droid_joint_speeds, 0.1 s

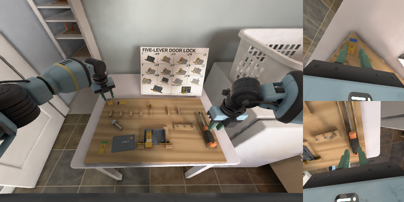R joints 132 59 -115 121 -91 75 61, 433 -277 850, 0 0 -100, 1 -100 0, 26. L joints 111 26 -93 52 88 -80 56, 664 263 801, 0 0 -100, 49 -87 0, 36. Torso joints 377. Base. Head 0 48. Camera 204 0 1277, 67 0 -74, 0 -100 0

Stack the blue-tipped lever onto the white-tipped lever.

[0.00, 0.00, 0.00, 0.00, 0.00, 0.00, 0.00, 0.76, -0.05, 0.00, 0.00, -0.01, -0.02, 0.05, 0.00, 0.67, 0.000, 0.000, 0.000, 0.00, 0.00, 0.00]
